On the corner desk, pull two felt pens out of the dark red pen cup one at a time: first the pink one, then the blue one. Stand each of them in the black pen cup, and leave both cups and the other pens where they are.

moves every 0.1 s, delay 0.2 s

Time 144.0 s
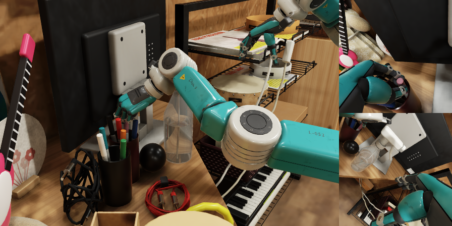C524 R548545421500600500420500560064t510492581i514569582m503570583r492570580l481569568e602530440 L477574409474590535588507547006t510478583i516462584m504461583r493474544l486474539e534562365

Lt501492498m500501499r500500498l500500498
Lt501493498i500501499
Lt502493498i500500499
hold
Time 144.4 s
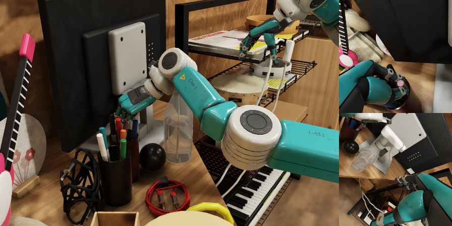C524 R548546421500600500420500560064t510492581i514569582m503570583r492570580l481569568e602530440 L477574409474590535588507547005t509479583i516465583m504463583r493474542l486474538e534562365

hold
hold
L503490499
L504480499
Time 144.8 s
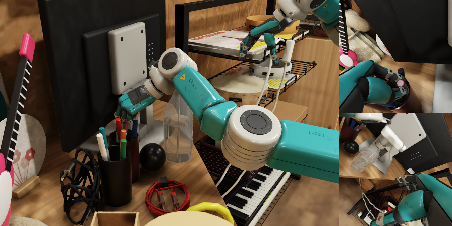C524 R548545421500600500420500560064t510492581i514569582m503570583r492570580l481569568e602530440 L477574409474590535588507547005t509479583i516465583m504463583r493474542l486474537e534562365

L504469495501500501500t503493498i499501499r500499499l500500499
L504462490502500502500
L506456489503499503500
L508453490504498504500
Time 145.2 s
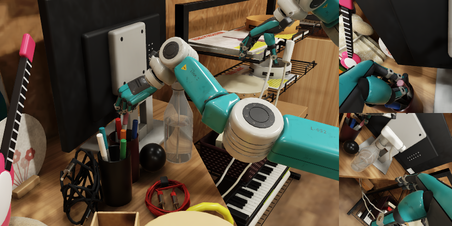C524 R548546421500600500420500560064t510492581i514569582m503570583r492570580l481569568e602530440 L477565407474589536588507547005t509479583i516465584m504463583r493473541l486474537e535557366

L510452491504498505500
L511453492505498507500
L512456491505498508500
L510461486505498508500
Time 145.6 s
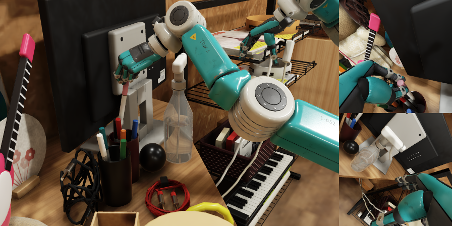C524 R548545421500600500420500560064t510492581i514569582m503570583r492570580l481569568e602530440 L479548404469586540587509549005t510479583i515465584m504463583r493473541l485474537e537549367

L502474475504498505500
L495489465503498502500
L490499460502498500500
L489503460501498499500
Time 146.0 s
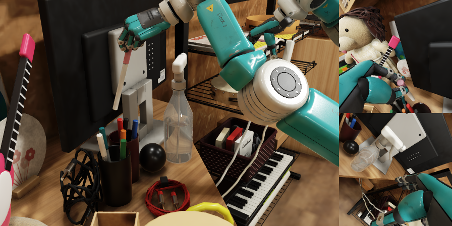C524 R548545421500600500420500560064t510492581i514569582m503570583r492570580l481569568e602530440 L481532398459580545584514552005t510479583i515464584m504463583r493473541l485474537e540543364

L492503468500498499500
L496502478e500500490
L499501489500499500500
L501500496
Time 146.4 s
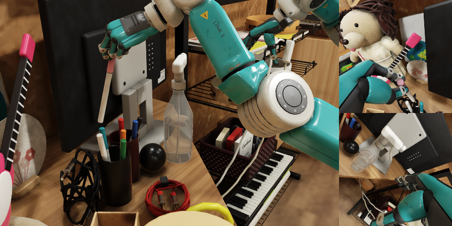C524 R548546421500600500420500560064t510492581i514569582m503570583r492570580l481569568e602530440 L476533382459579545583512555005t510478582i515464584m504463583r493473541l485474537e539545356

hold
L502500500
hold
L503501500502500499500
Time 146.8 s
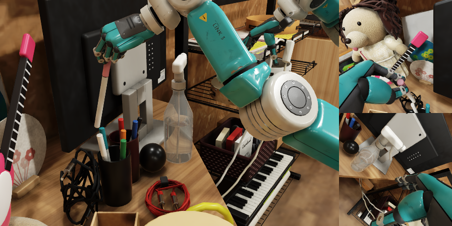C524 R548546421500600500420500560064t510492581i514569582m503570583r492570580l481569568e602530440 L475533379459579545582512556005t510478582i515464584m504463583r493473541l485474537e539544354

L504503501505501498500
L502510502506501496500
L498521503505501494500
L495530504502501492500
L493535503500501491500
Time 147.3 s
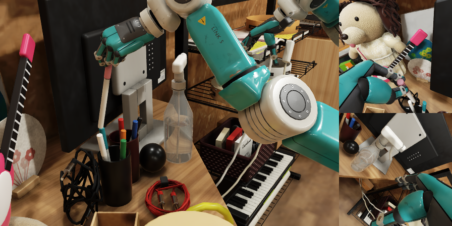C524 R548545421500600500420500560064t510492581i514569582m503570583r492570580l481569568e602530440 L476535380462578549583506555005t510478582i515464584m504463583r493473541l485474537e538546353

L492537503499501491500
L491539502498500492500
L492539501498500493500
L493538501498500493500
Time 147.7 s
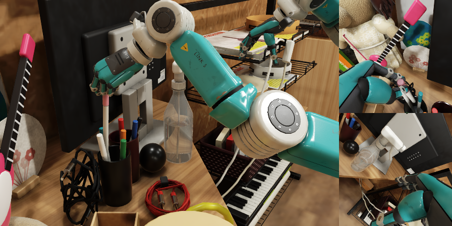C524 R548546421500600500420500560064t510492581i514569582m503570583r492570580l481569568e602530440 L472549381472582551584495554005t510478582i515464584m504463583r493473541l485474537e536552353

L495533500499500494500
L497527500
L500520500499500499500
L502515501
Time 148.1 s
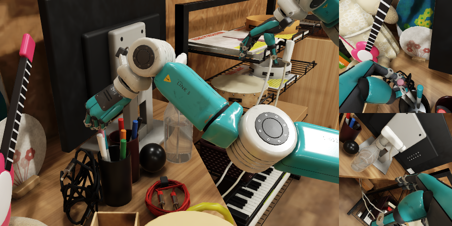C524 R548546421500600500420500560064t510492581i514569582m503570583r492570580l481569568e602530440 L468566382481585549583487555005t510478582i515464584m504463583r493473541l485474537e534559353

L503512501500500499500
L503511500
L503508500
L503504500t500493498i500502498
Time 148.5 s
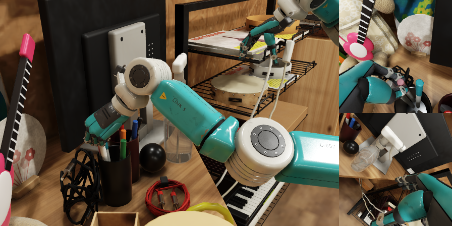C524 R548545421500600500420500560064t510492581i514569582m503570583r492570580l481569568e602530440 L468573382482586548583487555005t510478582i515464584m504463583r493473541l485474537e533563352

hold
hold
hold
hold
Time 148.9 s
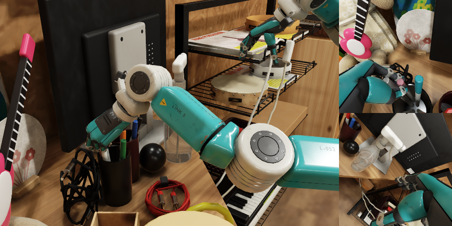C524 R548545421500600500420500560064t510492581i514569582m503570583r492570580l481569568e602530440 L468574382482586548583487555005t510478582i516464584m504463583r493473541l485474537e533563351

hold
Lt500497499i500501500
Lt500501500i500499500
Lt500502500i500498500m500498500
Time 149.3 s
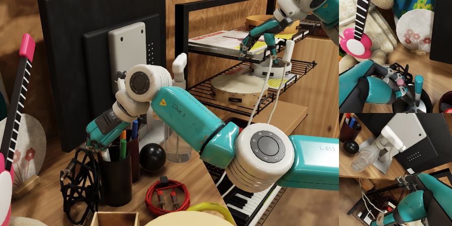C524 R548546421500600500420500560064t510492581i514569582m503570583r492570580l481569568e602530440 L468574382482586548583487555005t510479582i516464584m504463582r493473541l485474537e533563351

Lt500504500i500495501m500495500
Lt500507499i499487499m500491500r500500501l500500501
Li499487499
Lt500502500i500491499r500500501
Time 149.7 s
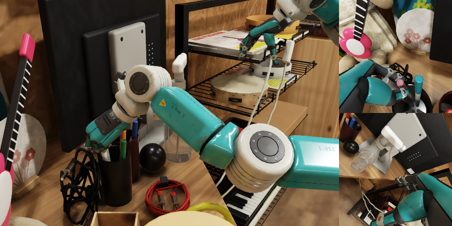C524 R548546421500600500420500560064t510492581i514569582m503570583r492570580l481569568e602530440 L468575382482586548583487555011t510482582i516462584m504460582r493473541l485474537e533563351

Lt500499500i501499499r500500501l500500501
L502495500r500500501
L502488500r500500501
L502479499500501501500t500499500l501500501
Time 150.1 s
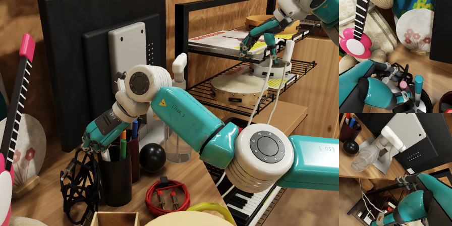C524 R548545421500600500420500560064t510492581i514569582m503570583r492570580l481569568e602530440 L468574382482586548583487555022t510485582i516453583m504454582r493473542l485474538e533563351

L502470499
L505471502499503503500
L511480509497509506500
L515490513495513508500r500501501e501504486
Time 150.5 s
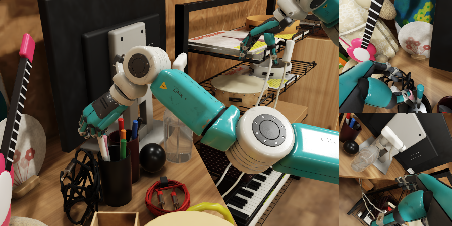C524 R548545421500600500420500560064t510492581i514569582m503570583r492570580l481569568e602530440 L468564382482586548584488553020t510484582i516454583m504454582r493473543l486474539e534556356

L516497515494515509500e500507484
L517501516494515510500e499512487
R502500501 L517502517495516510500e500512488
L517502516495516510500e499509491
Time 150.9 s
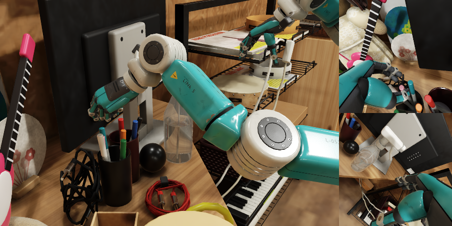C524 R548545421500600500420500560064t510492581i514569582m503570583r492570580l481569568e602530441 L473561387480587546593501538020t510484582i516454583m504454582r493474544l486474539e534558351

L517501516495515510500
L517502516495515509500
L516502516495515509500
L516501515495515510500
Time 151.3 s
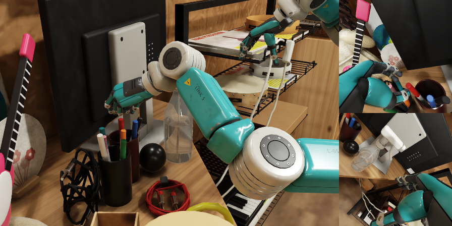C524 R548546421500600500420500560064t510492581i514569582m503570583r492570580l481569568e602530441 L480563395478587544597519513020t510484582i516454583m504454582r493474544l486474539e534563345

L515501515495515509500
L513501513496513508500
L510501510497509506500
L507500506498505503500
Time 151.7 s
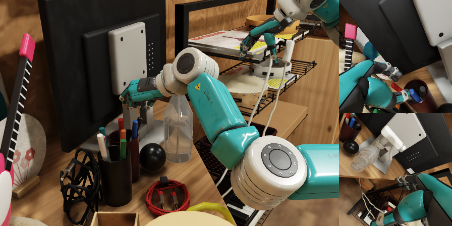C524 R548546421500600500420500560064t510492581i514569582m503570583r492570580l481569568e602530441 L485563401475587543595531491020t510484582i516454583m504454582r493474544l486474539e535565343

L504499503499502501500
hold
hold
L502503505500499502500
